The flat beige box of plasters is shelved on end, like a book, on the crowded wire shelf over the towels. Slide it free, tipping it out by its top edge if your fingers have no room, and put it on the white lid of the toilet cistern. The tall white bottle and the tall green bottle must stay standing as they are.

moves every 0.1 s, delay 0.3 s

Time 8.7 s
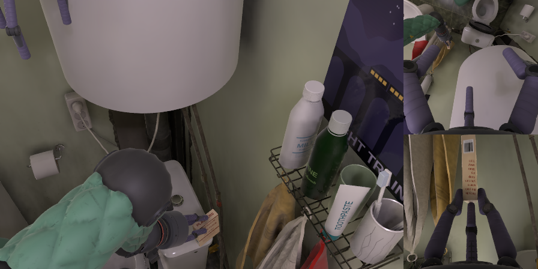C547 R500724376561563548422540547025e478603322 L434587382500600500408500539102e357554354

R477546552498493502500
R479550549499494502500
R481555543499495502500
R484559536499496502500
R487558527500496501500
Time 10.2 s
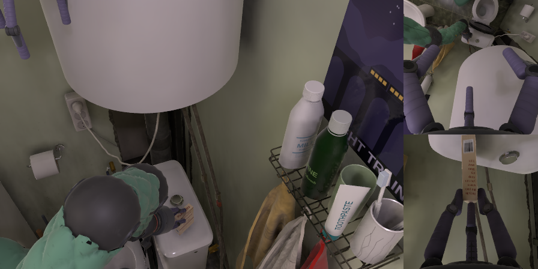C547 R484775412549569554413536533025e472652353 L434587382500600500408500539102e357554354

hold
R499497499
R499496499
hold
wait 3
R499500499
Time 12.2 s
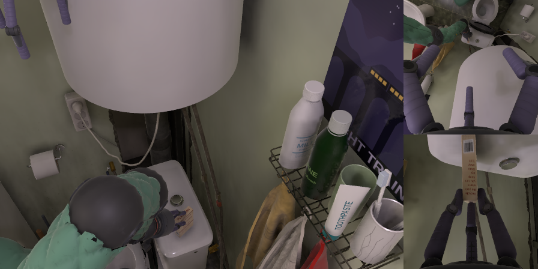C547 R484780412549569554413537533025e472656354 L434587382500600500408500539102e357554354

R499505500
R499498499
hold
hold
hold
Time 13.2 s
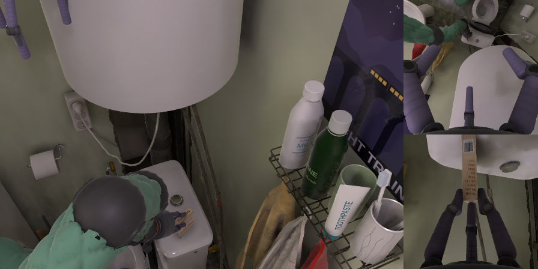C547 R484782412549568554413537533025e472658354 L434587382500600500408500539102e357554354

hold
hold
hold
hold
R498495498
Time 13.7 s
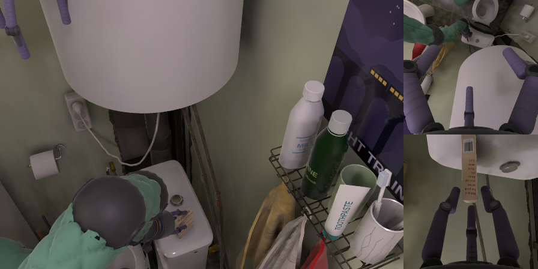C547 R484782412549569554413537533048e472658354 L434587382500600500408500539102e357554354

R496489495
R492478491
R488467486
R484455483
R482447482
R484446483
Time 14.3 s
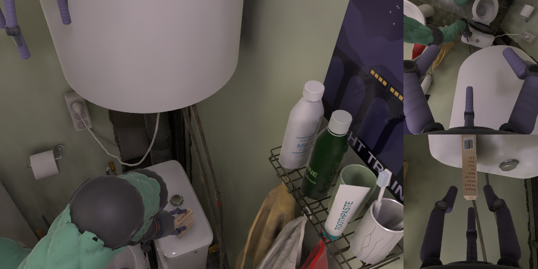C547 R483779411549569554413536533049e472655353 L434587382500600500408500539102e357554354

R487451486
R492467491
hold
hold
R499497499
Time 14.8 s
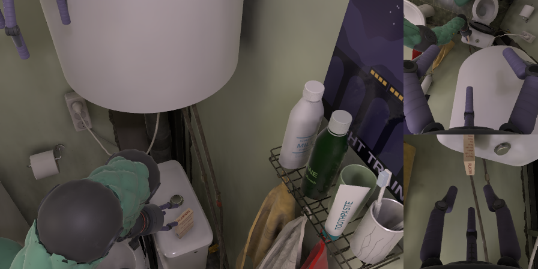C547 R477758404549569554413536533049e469634349 L434587382500600500408500539102e357554354

hold
hold
hold
hold
hold
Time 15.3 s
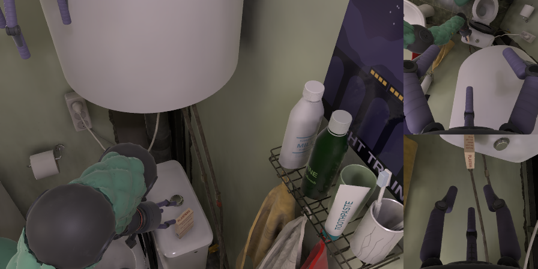C547 R476756404549569554413537533049e469632349 L434587382500600500408500539102e357554354

hold
hold
hold
hold
hold
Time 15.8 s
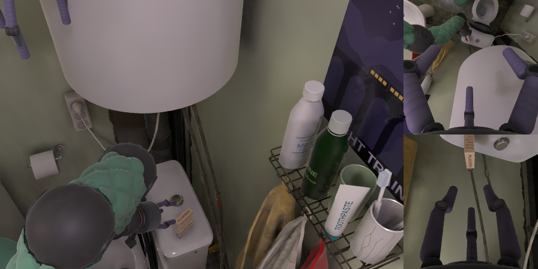C547 R476756404549569554413537533049e469632349 L434587382500600500408500539102e357554354

hold
hold
hold
hold
hold
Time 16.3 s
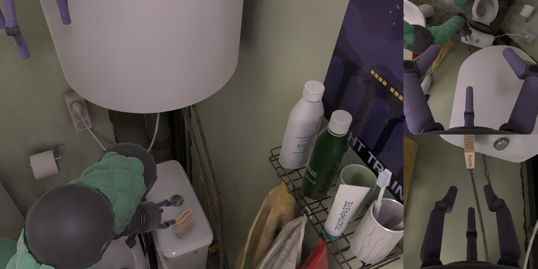C547 R476756404549569554413537533049e469632349 L434587382500600500408500539102e357554354

done
